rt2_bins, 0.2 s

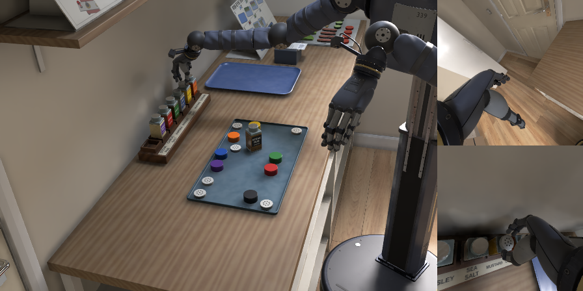R 277 -848 1004, 0 0 -100, -12 -99 0, 42, tips 15 20 124, 24 76 125, 6 78 125, -10 43 56, -22 41 51. L 565 84 1265, 0 0 -100, -100 0 0, 96, tips 15 12 123, 21 -106 124, 4 -106 125, -13 -107 122, -28 -104 102. Base. Camera 1422 618 1882, -56 -63 -54, -71 70 -7

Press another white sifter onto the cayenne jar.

0 120 137 139 128 128 137 123 128 129 128 127 126 128 128 126 128 128 128 131 129 128 130 128 128 128 128 128 128 0 128 128 128 128 128 128 128 128 128 128 128 128 128 128 128 128 128 128
